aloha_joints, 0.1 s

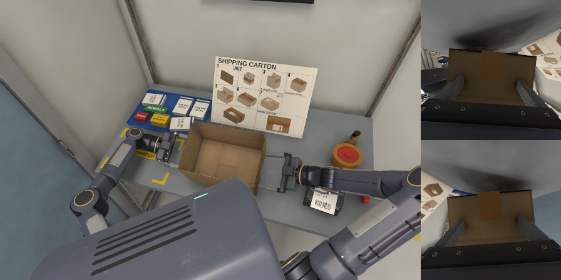R joints 59 43 32 115 55 41 13, 457 -197 968, 46 82 -34, -88 36 -31, 110. L joints 34 87 68 51 -17 86 63, 570 77 967, -29 -92 -26, 88 -36 31, 109. Torso joints 570. Base. Camera -34 -44 1832, 61 3 -79, -8 -99 -10
[0.585, 1.512, 1.183, 0.898, -0.304, 1.499, 1.099, 0.99, 1.028, 0.749, 0.559, 2.002, 0.954, 0.711, 0.219, 1.00, 0.570, 0.000, 0.000, 0.000]

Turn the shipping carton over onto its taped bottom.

[0.506, 1.508, 1.091, 0.803, -0.294, 1.566, 1.277, 0.99, 0.893, 0.742, 0.438, 1.949, 0.897, 0.733, 0.519, 1.00, 0.570, 0.000, 0.000, 0.000]
